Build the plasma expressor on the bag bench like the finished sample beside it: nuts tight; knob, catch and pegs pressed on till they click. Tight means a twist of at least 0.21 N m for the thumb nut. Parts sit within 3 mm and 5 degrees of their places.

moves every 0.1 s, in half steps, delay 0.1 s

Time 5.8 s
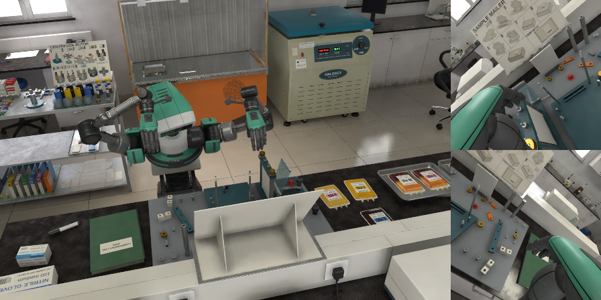C532 R410723626499600500520500402096t515488623i521606624m504606625r487607622l472604602e331717646 L519725627500600500479500598096t515512623i521394624m504394625r487393622l472396602e538739701

hold
R499496502 L499496502
R498488504e503496495 L498488504e500496496
R499478506498500499500e506488492 L498476504e499488493
R499466506e505476494 L500466504498500499500e499476497
R500460504e503466499 L499460506e499466502
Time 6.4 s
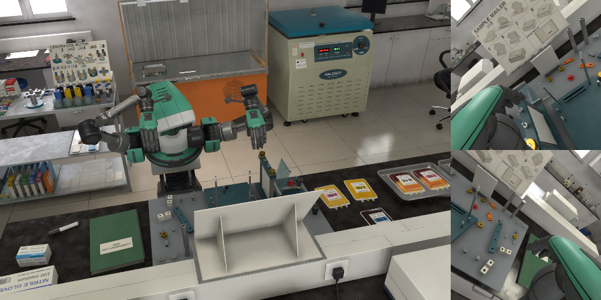C532 R410721627499600500520500402096t515488623i521606624m504606625r487607622l472604602e332716645 L519723627500600500479500598096t515512623i521394624m504394625r487393622l472396602e538738701

R498454504e502456505 L500454504e497456505
R499448502e503452508 L498448504e494450503
R499442502e505452507 L499442502e491448500
R500444500e505452507 L500444500e491448500
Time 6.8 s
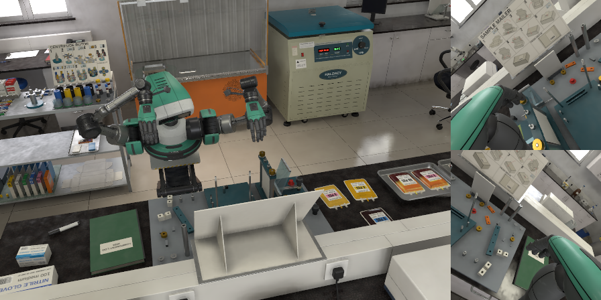C532 R410712628499600499520499402096t515488623i521606624m504606625r487607622l472604602e332708646 L519713628500600499479501598096t515512623i521394624m504394625r487393622l472396602e537729701

R500448500498500499500e502452510 L500448500e494450503
R500452500e498452512 L500452500e494452508
R499454502e498454512 L500454500e494452508
R500458500e499456511 L500458500e495456509
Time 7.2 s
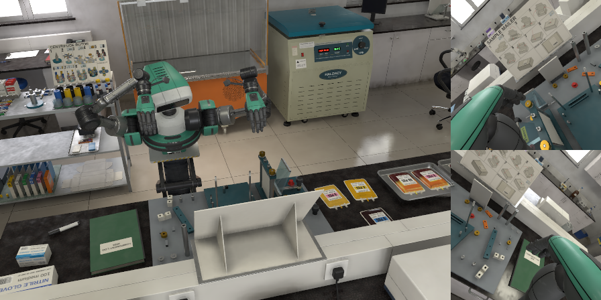C532 R410701628500600499520499402096t515488623i521606624m504606625r487607622l472604602e333698648 L519702628500600499479501598096t515512623i521394624m504394625r487393622l472396602e535719701

R500456500e499456511 L500456500e495456509
R501456498e499454511 L500458500499500502500e495456509
R500454500e498452512 L500454500e494454508
R500454500e501452512 L500454500e493452505
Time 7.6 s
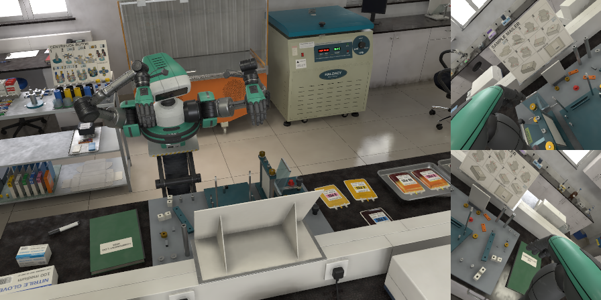C532 R410692628500600499520499402096t515488623i521606624m504606625r487607622l472604602e333689650 L519693628500600499479501598096t515512623i521394624m504394625r487393622l472396602e534709703

R500456500e501454512 L498456499e493452505
R501458498e500458509 L498460499e493456505
R500460500e499456511 L501460498e495456506
R500456500e499454511 L501456498e494454503
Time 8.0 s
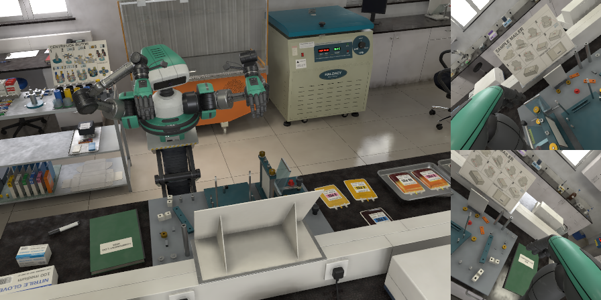C532 R410683628500600499520499402096t515488623i521606624m504606625r487607622l472604602e333680652 L519684628500600499479501598096t515512623i521394624m504394625r487393622l472396602e533700704

R498454499e501454512 L500454500e492452503
R498456499500500500500e503458508 L500456500e493458501
R499458497e503458508 L501458498e493458501
R501454498e503456508 L499458497e493456501
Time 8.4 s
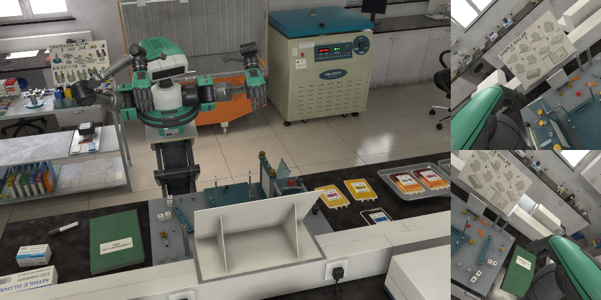C532 R410674628499600499520499402096t515488623i521606624m504606625r487607622l472604602e333671654 L519675628500600499479501598096t515512623i521394624m504394625r487393622l472396602e531691704

R501456498e503456508 L498458499e493456501
R500458500500500500500e501458507 L500458500e493458501
R500458500e501456507 L500458500e492458498
R500454500e503456508 L501456498e492456498
